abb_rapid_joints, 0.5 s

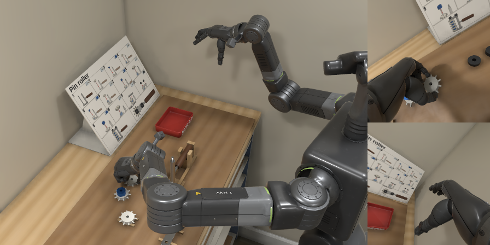R joints 68 13 -17 100 14 -102 19, 597 -182 331, 38 -1 -92, 92 0 38, 96, tips 15 -12 123, 21 106 124, 4 106 125, -13 107 122, -28 104 102. L joints 95 45 -113 90 55 -48 82, 597 247 26, 4 -15 -99, -96 -26 0, 29, tips 15 -16 124, 14 -76 126, 7 -44 70, -10 -40 63, -22 -40 56. Torso joints 314. Base. Camera -148 914 1100, 47 -61 -64, -78 -62 1
T_ROB_R: MoveAbsJ [67.8,12.8,-16.9,99.9,14.3,-102.3,18.7], vmax, fine, tool0;
T_ROB_R: g_MoveTo 96.0;
T_ROB_R: Set_thumb [15.0,-12.1,123.1];
T_ROB_R: Set_index [21.1,105.7,124.2];
T_ROB_R: Set_middle [4.0,106.3,125.3];
T_ROB_R: Set_ring [-12.5,106.7,121.6];
T_ROB_R: Set_little [-28.1,104.4,102.2];
T_ROB_L: MoveAbsJ [95.0,45.3,-112.8,89.7,55.2,-48.1,82.0], vmax, fine, tool0;
T_ROB_L: g_MoveTo 29.0;
T_ROB_L: Set_thumb [14.6,-16.1,124.5];
T_ROB_L: Set_index [14.4,-76.2,125.6];
T_ROB_L: Set_middle [6.6,-44.1,70.2];
T_ROB_L: Set_ring [-10.2,-40.0,63.1];
T_ROB_L: Set_little [-21.9,-39.9,55.6];
Set_torso [313.9];
Set_base [0.0,0.0,0.0];

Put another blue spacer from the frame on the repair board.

T_ROB_R: MoveAbsJ [67.1,12.9,-16.9,100.2,14.2,-102.0,18.7], vmax, fine, tool0;
T_ROB_R: Set_thumb [14.9,-12.0,123.1];
T_ROB_R: Set_index [21.1,105.6,124.2];
T_ROB_R: Set_ring [-12.6,106.7,121.6];
T_ROB_L: MoveAbsJ [102.1,47.2,-109.5,92.4,63.4,-54.8,75.5], vmax, fine, tool0;
T_ROB_L: g_MoveTo 29.3;
T_ROB_L: Set_thumb [14.6,-16.3,124.5];
T_ROB_L: Set_index [15.4,-77.2,125.6];
T_ROB_L: Set_middle [5.7,-43.9,73.5];
T_ROB_L: Set_ring [-10.3,-40.2,66.0];
T_ROB_L: Set_little [-21.9,-39.7,58.8];
Set_torso [317.8];
Set_base [-0.1,0.0,0.0];
